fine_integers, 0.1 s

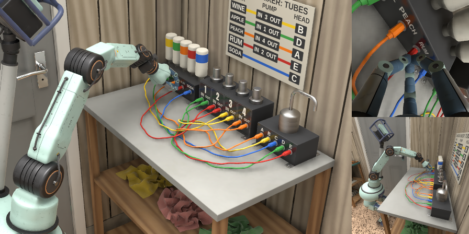R 681 244 62, 72 2 -69, 34 -88 33, 0, tips 0 -6 149, 5 5 148, -9 3 150. Base. Camera -454 -1343 975, 51 71 -48, 82 -58 1
68084,24434,6249,26532,6768,11475,0,0,-566,14878,482,463,14810,-865,345,14973,0,0,0

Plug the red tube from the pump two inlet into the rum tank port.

69258,24593,6149,25527,7201,10799,0,0,522,14383,-494,-246,14211,552,-345,14164,0,0,0
